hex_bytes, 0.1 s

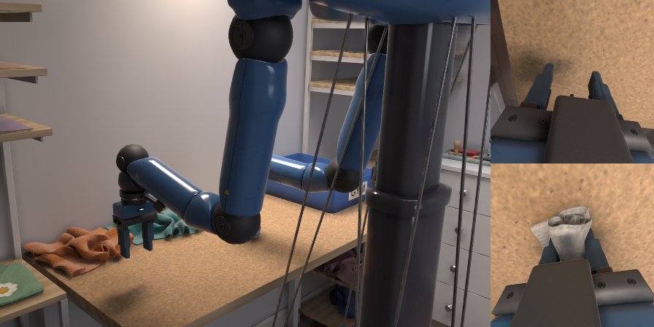R 5 598 1456, 1 100 0, 82 -1 57, 36. L -259 523 1144, 0 100 0, 71 0 70, 54. Base. Camera 615, 0 26 97, 100 -1 0

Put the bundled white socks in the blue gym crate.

7F58097E6800800800A168008008008008008006C1800800800
